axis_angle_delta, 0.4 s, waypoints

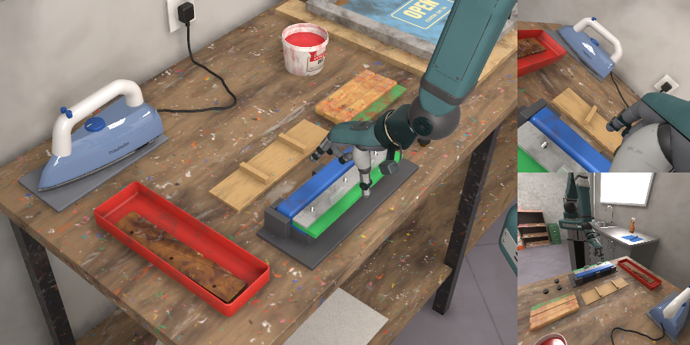R 423 326 120, 9 12 -99, 78 60 14, 70, tips 15 -11 123, 15 104 124, 6 43 78. Base. Camera -442 640 955, 72 -14 -67, -20 -98 -1

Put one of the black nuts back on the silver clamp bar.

position: 1.8 -1.5 0.0; rotation: -0.16 0.21 -0.96 2.6; gripper: 4.7; thumb: 0.0 1.7 0.1; index: 0.0 -1.3 0.1; middle: 0.0 0.0 -0.4
base: 0.0 0.0 0.0
